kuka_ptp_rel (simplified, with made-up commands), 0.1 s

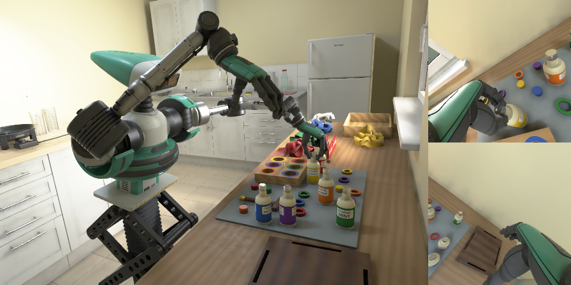R joints 123 38 -69 90 -101 102 -131, 534 -141 380, -1 0 -100, 100 0 -1, 96, tips 15 -12 123, 21 106 124, 4 106 125, -13 107 122, -28 104 102. L joints 101 69 -86 103 65 -69 48, 586 328 119, 0 -1 -100, -98 -18 0, 15, tips 15 -29 124, 24 -59 125, 7 -59 125, -10 -41 64, -21 -40 58. Torso joints 204. Base. Camera 789 -793 509, -48 84 -27, 88 47 -8

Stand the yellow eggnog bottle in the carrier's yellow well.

R: PTP_REL {A1 0.01, A2 0.04, A3 0.02, A4 0.06, A5 0.02, A6 0.02, A7 0.02}
L: PTP_REL {A1 0.66, A2 0.05, A3 0.64, A4 0.05, A5 0.67, A6 -1.07, A7 -0.50}
L: GRIP(0.2)
L: SET_thumb({thumb_x 0.2, thumb_y 2.4, thumb_z 0.5})
L: SET_ring({ring_x 0.0, ring_y 0.0, ring_z -1.7})
L: SET_little({little_x -0.1, little_y 0.0, little_z -1.0})
